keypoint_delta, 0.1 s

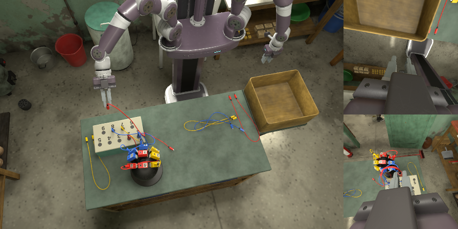R -285 980 491, 6 65 -76, -97 -15 -21, 11. L 577 1195 896, -2 100 0, -98 -2 -19, 26. Base. Camera 1446, 1 91 41, 100 -1 0

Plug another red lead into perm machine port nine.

R477558503475502498496507507 L500500500 B500500500
